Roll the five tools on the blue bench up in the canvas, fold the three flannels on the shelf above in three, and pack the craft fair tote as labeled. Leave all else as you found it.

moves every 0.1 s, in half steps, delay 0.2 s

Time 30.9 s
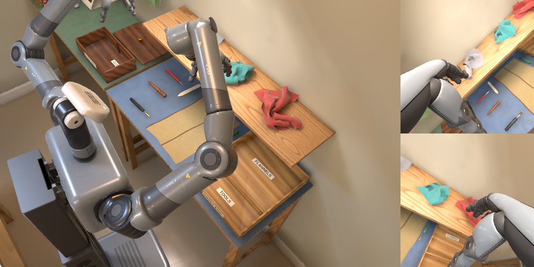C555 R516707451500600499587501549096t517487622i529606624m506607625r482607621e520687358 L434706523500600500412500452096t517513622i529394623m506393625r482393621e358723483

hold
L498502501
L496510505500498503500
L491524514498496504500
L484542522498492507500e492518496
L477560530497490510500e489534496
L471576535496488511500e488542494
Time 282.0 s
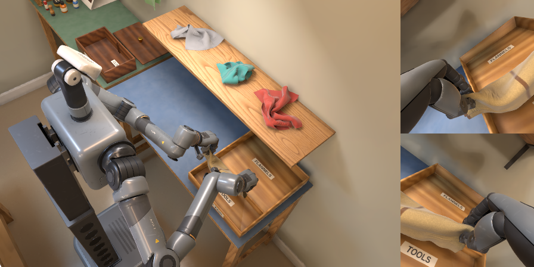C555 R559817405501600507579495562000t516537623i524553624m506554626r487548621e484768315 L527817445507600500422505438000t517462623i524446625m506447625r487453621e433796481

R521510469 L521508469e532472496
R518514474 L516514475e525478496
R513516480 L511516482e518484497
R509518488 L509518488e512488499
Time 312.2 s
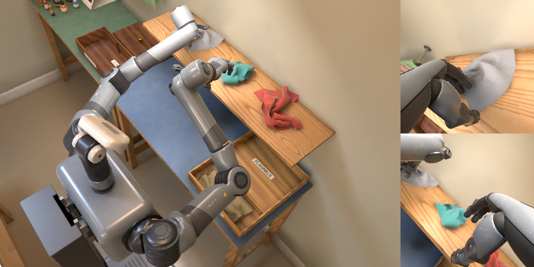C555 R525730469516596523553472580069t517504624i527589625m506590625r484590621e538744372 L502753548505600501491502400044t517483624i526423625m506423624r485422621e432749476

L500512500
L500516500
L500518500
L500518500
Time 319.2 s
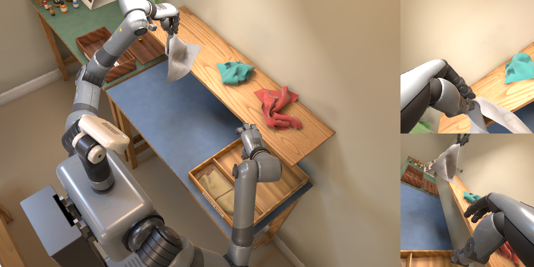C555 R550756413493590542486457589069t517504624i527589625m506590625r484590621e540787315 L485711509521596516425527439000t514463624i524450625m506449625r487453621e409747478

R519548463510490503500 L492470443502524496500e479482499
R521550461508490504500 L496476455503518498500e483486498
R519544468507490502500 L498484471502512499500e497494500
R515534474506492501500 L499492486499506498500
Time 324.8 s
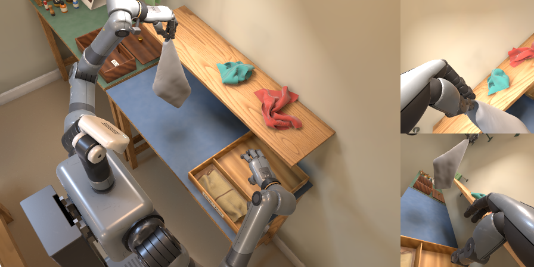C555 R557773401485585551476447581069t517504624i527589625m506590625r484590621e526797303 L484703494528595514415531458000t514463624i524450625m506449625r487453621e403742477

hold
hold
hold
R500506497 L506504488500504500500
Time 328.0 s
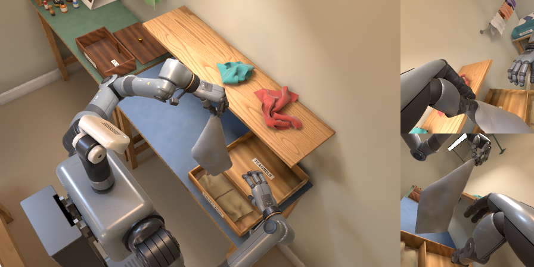C555 R560793392478571567478429567069t517504624i527589625m506590625r484590621e510805299 L527737436530595497405530511000t513463624i524450625m506449625r487453621e430756475

L500500500
hold
hold
hold
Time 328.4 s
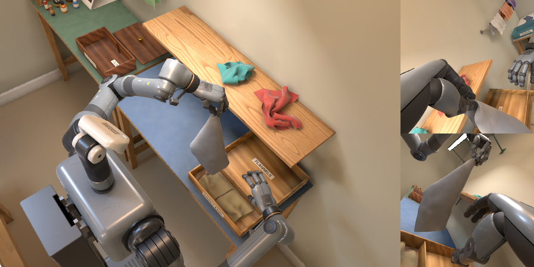C555 R560793392478571567478429567069t517504624i527589625m506590625r484590621e510805299 L527737436530595497405531511000t513463624i524450625m506449625r487453621e430756475

hold
hold
hold
hold
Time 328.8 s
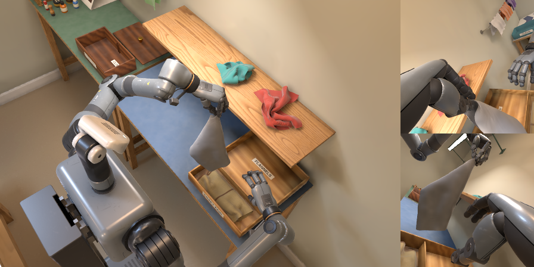C555 R560793392478571567478429567069t517504624i527589625m506590625r484590621e510805299 L527737436530595497405531511000t513463624i524450625m506449625r487453621e430756475

hold
hold
hold
hold
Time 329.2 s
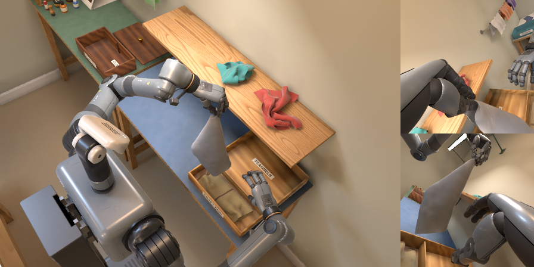C555 R560793392478571567478429567069t517504624i527589625m506590625r484590621e510805299 L527737436530595496405531511000t513463624i524450625m506449625r487453621e430756475

hold
hold
hold
hold
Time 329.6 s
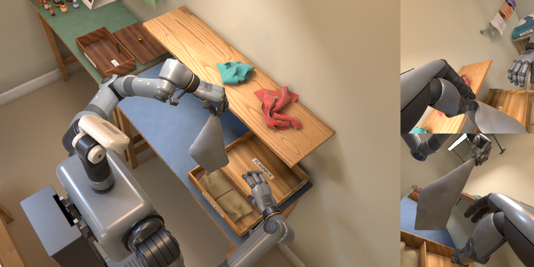C555 R560793392478571567478429567069t517504624i527589625m506590625r484590621e510805299 L527737436530595497405531511000t513463624i524450625m506449625r487453621e430756475

hold
hold
hold
hold
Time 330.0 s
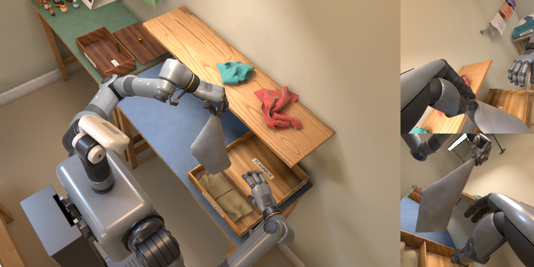C555 R560793392478571567478429567069t517504624i527589625m506590625r484590621e510805299 L527737436530595497405531511000t513463624i524450625m506449625r487453621e430756475

hold
hold
hold
hold
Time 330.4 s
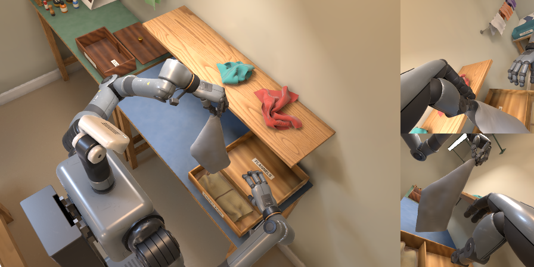C555 R560793392478571567478429567069t517504624i527589625m506590625r484590621e510805299 L527737436530595497405531511000t513463624i524450625m506449625r487453621e430756475

hold
hold
hold
hold
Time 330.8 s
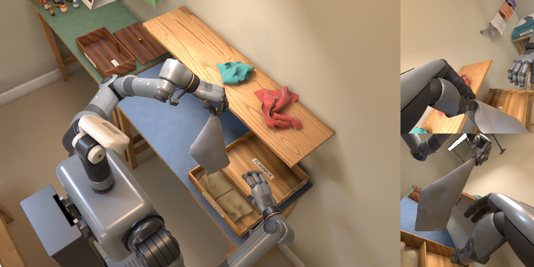C555 R560793392478571567478429567069t517504624i527589625m506590625r484590621e510805299 L527737436530595497405531511000t513463624i524450625m506449625r487453621e430756475

hold
hold
hold
hold
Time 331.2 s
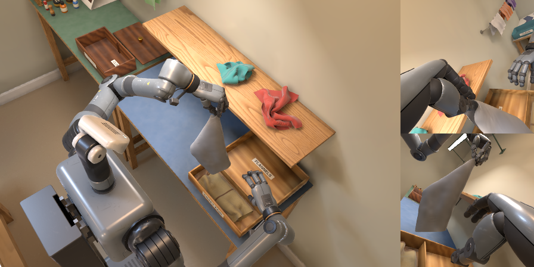C555 R560793392478571567478429567069t517504624i527589625m506590625r484590621e510805299 L527737436530595497405531511000t513463624i524450625m506449625r487453621e430756475

hold
hold
hold
hold
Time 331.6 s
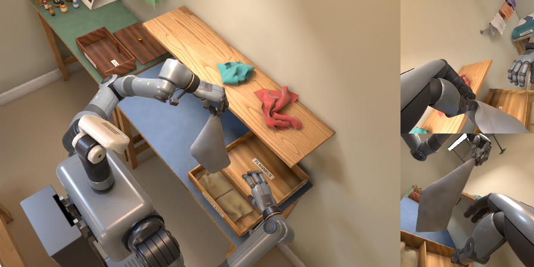C555 R560793392478571567478429567069t517504624i527589625m506590625r484590621e510805299 L527737436530595497405531511000t513463624i524450625m506449625r487453621e430756475

hold
hold
hold
hold
hold
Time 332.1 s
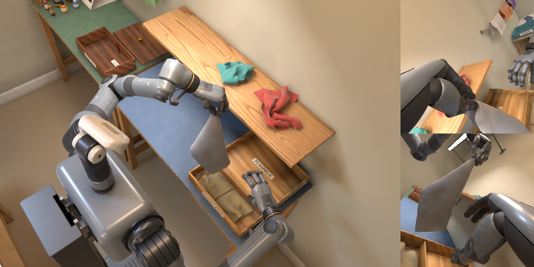C555 R560793392478571567478429567069t517504624i527589625m506590625r484590621e510805299 L527737436530595497405531511000t513463624i524450625m506449625r487453621e430756475

hold
hold
hold
hold
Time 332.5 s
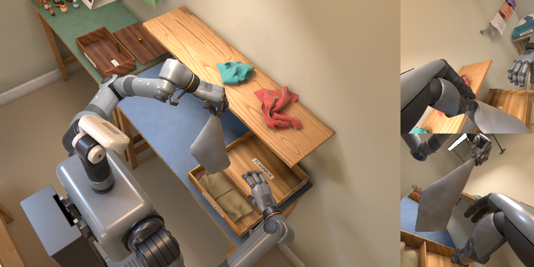C555 R560793392478571567478429567069t517504624i527589625m506590625r484590621e510805299 L527737436530595497405531511000t513463624i524450625m506449625r487453621e430756475

L500500500503498498500
L500502500508496497500
L500504500513494498500
L503504500515492496500
L503504500516490495500
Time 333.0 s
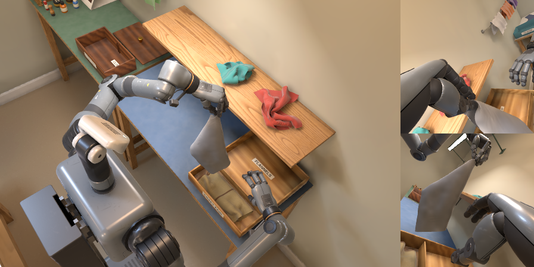C555 R560793392478571567478429567069t517504624i527589625m506590625r484590621e510805299 L528737436532595501406532510000t513463624i524450625m506449625r487453621e430756475

L504506502518488497500
L502506503518488497500
L501506502516490495500
L503506500516490495500
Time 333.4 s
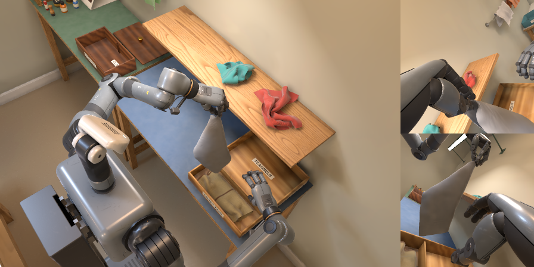C555 R560793392478571567478429567069t517504624i527589625m506590625r484590621e510805299 L528738437534593513406533507000t513463624i524450625m506449625r487453621e430754476

L503506500518490494500
L504506502519490495500
L504506502518488497500
L504506502516488495500
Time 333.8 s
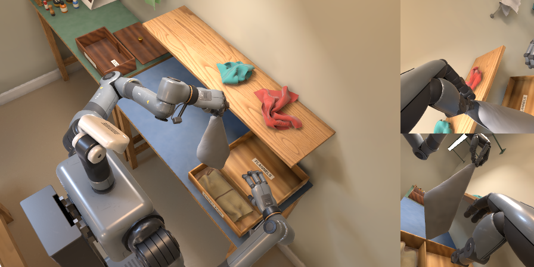C555 R560793392478571567478429567069t517504624i527589625m506590625r484590621e510805299 L529739438535589528407536504000t513463624i524450625m506449625r487453621e431752476

L503506500518490494500
L503506500519490495500
L502506503519490495500
L504508502518490497500
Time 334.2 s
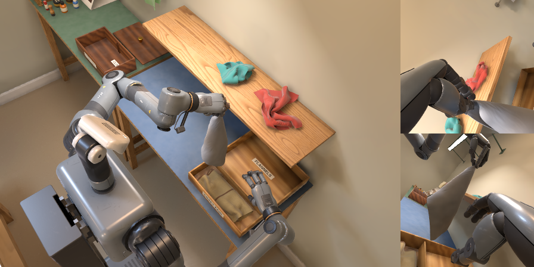C555 R560793392478571567478429567069t517504624i527589625m506590625r484590621e510805299 L530740439535583542408539501000t513463624i524450625m506449625r487453621e433751476

L504508502518488497500
L504506502518488494500
L504506502518490494500
L504508502518490497500
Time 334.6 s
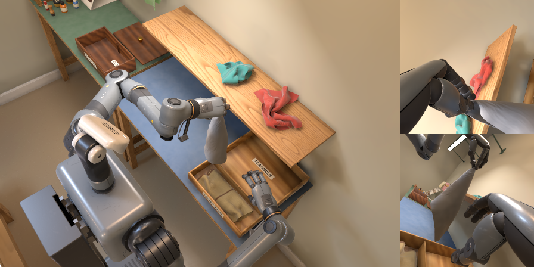C555 R560793392478571567478429567069t517504624i527589625m506590625r484590621e510805299 L531741440533575558409542499000t513463624i524450625m506449625r487453621e438749475

L504508502518488497500
L505506504516488495500
L504506502516490495500
L504508502518490497500
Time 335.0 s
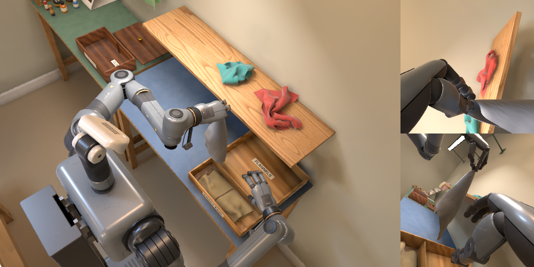C555 R560793392478571567478429567069t517504624i527589625m506590625r484590621e510805299 L531743441531566568411545497000t513463624i524450625m506449625r487453621e441748474

L504508502518490497500
L502506503515490496500
L502504503512492496500
L501502502509496498500
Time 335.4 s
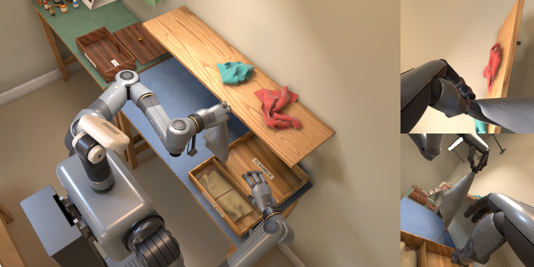C555 R560793392478571567478429567069t517504624i527589625m506590625r484590621e510805299 L532744442526555579413548496000t513463624i524450625m506449625r487453621e445747473

L501502502504498499500
hold
hold
hold
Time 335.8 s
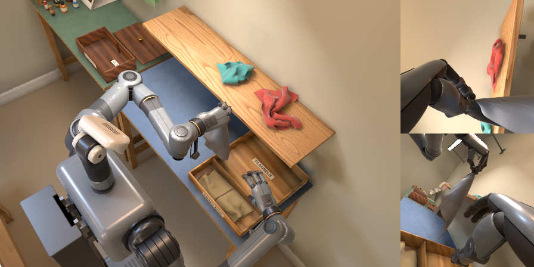C555 R560793392478571567478429567069t517504624i527589625m506590625r484590621e510805299 L533744442525550583413550496000t513463624i524450625m506449625r487453621e446747472

hold
hold
hold
hold
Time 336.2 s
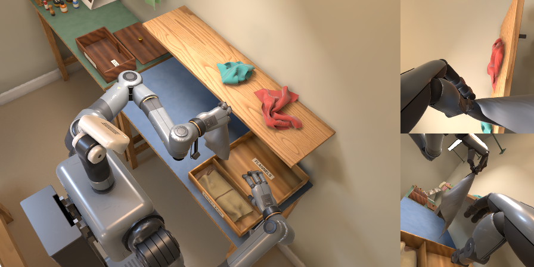C555 R560793392478571567478429567069t517504624i527589625m506590625r484590621e510805299 L533744443525550583413550496000t513463624i524450625m506449625r487453621e446747472

hold
hold
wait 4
L498486501
L498470501499498498500
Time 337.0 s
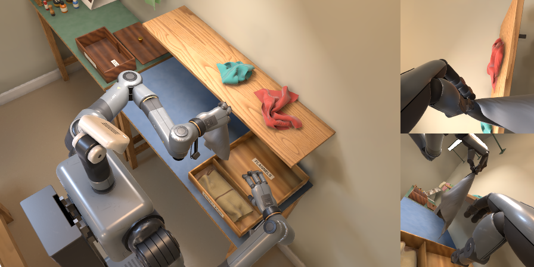C555 R560793392478571567478429567069t517504624i527589625m506590625r484590621e510805299 L533744443525550583413550496000t513463624i524450625m506449625r487453621e446747472

L496452501496498498500e507478500
L494440502496498498500e507472500
L492432503495498496500e507472500
L494430505493498498500e507470500
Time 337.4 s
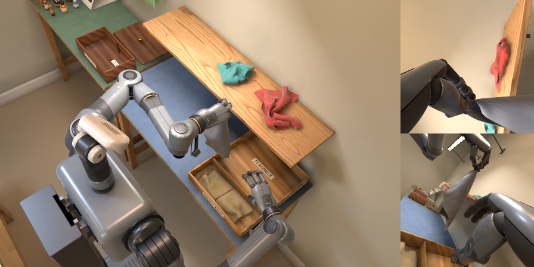C555 R560793392478571567478429567069t517504624i527589625m506590625r484590621e510805299 L532737443524552582414550494000t513463624i524450625m506449625r487453621e447743472

L495430504494498499500
L495428504496498498500
L494426502495498496500
L492424503495498496500
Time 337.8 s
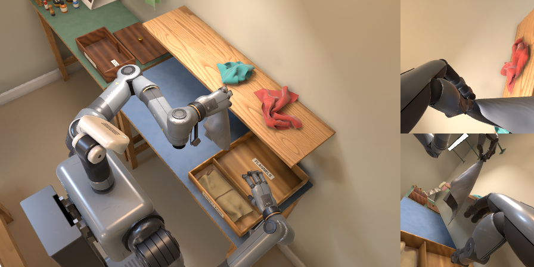C555 R560793392478571567478429567069t517504624i527589625m506590625r484590621e510806299 L531724444524555580415551491000t513463624i524450625m506449625r487453621e449739472

L494426505495500496500
L496428508495500496500
L501430514495498496500e505466496
L506432521494498495500e502466496
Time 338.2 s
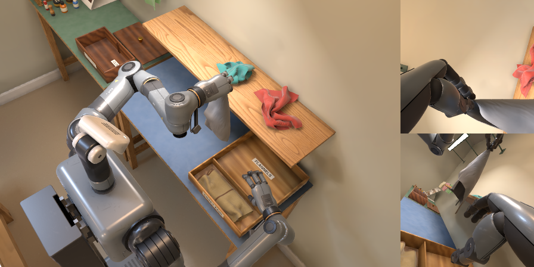C555 R560793392478571567478429567069t517504624i527589625m506590625r484590621e510806299 L530708444525557578416553488000t513463624i524450625m506449625r487453621e452733470

L508432524494500495500
L509432526492500493500
L509432528492500493500
L509434528494500495500
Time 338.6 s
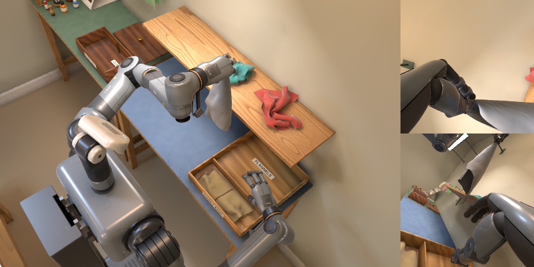C555 R560793392478571567478429567069t517504624i527589625m506590625r484590621e510805299 L531694448526561575417554484000t513463624i524450625m506449625r487453621e453726469

L512438529495500494500
L517446530495500494500
L524462535496500495500
L532478539498500497500
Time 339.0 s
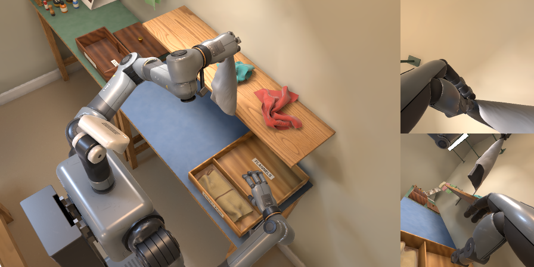C555 R560793392478571567478429567069t517504624i527589625m506590625r484590621e510805299 L533680454528564572420557481000t513463624i524450625m506449625r487453621e454720467

L538490544
L541496544499500498500
L541500544e502498499
L541498544
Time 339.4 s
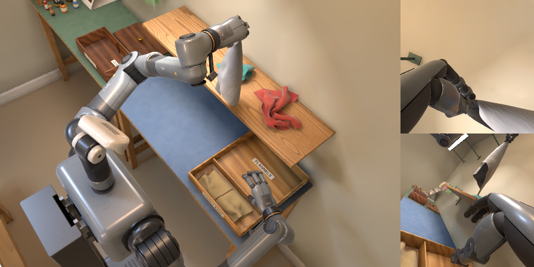C555 R560793392478571567478429567069t517504624i527589625m506590625r484590621e510805299 L539674462529565570421558480000t513463624i524450625m506449625r487453621e456718466

L538498544500502497500
L540500543498502497500
L539504541
L532510536497498500500
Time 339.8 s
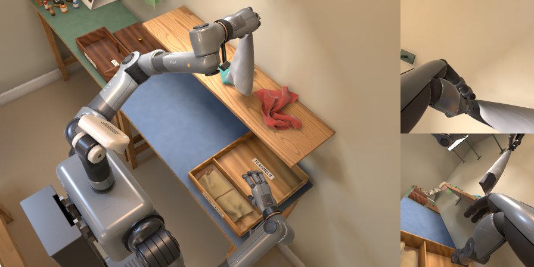C555 R560793392478571567478429567069t517504624i527589625m506590625r484590621e510805299 L548674472530565570421558479000t513463624i524450625m506449625r487453621e457717465

L520520523496498501500
L506530508496496501500
L497538500494496502500
L495542496494496505500
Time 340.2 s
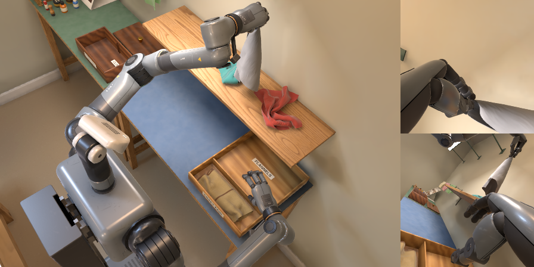C555 R560793392478571567478429567069t517504624i527589625m506590625r484590621e510805299 L555676479530567568422558477000t513463624i524450625m506449625r487453621e459718463

L492544493492496506500
L490546490492498506500e490518510
L484548485494498505500
L478550481495498504500
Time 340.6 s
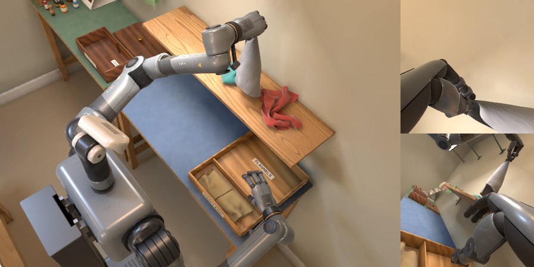C555 R560793392478571567478429567069t517504624i527589625m506590625r484590621e510805299 L554685479525571565421554472000t513463624i524450625m506449625r487453621e459722465

L474550479495498504500
L473550478494500505500
L473552475494500505500
L475552474494500505500
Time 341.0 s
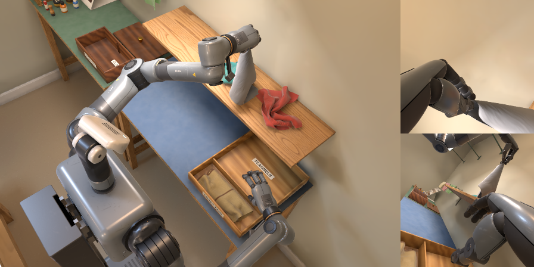C555 R560793392478571567478429567069t517504624i527589625m506590625r484590621e510805299 L550696475523574563420551469000t513463624i524450625m506449625r487453621e456728468

L475552477494500505500
L475552477494498505500
L473552475494498505500e483524508
L473550475495500504500
